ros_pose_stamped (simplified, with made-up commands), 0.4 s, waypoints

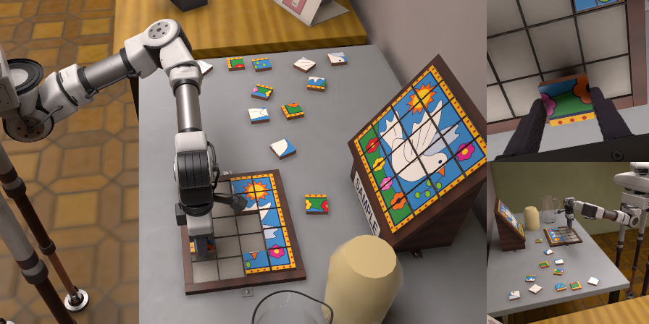R 492 -408 53, 0 0 -100, -31 -95 0, 50. Base. Camera 302 -1007 960, 30 61 -73, 90 -44 -1
pose: {position: {x: 0.4916, y: -0.4079, z: 0.0526}, orientation: {x: 0.987, y: -0.158, z: -0.002, w: 0.001}}
gripper: {position: 0.0502}
base: {forward: 0.0000, left: 0.0000, turn_left: 0.000}

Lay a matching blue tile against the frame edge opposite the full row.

pose: {position: {x: 0.4929, y: -0.4076, z: 0.0330}, orientation: {x: 0.987, y: -0.158, z: -0.002, w: 0.001}}
gripper: {position: 0.0463}
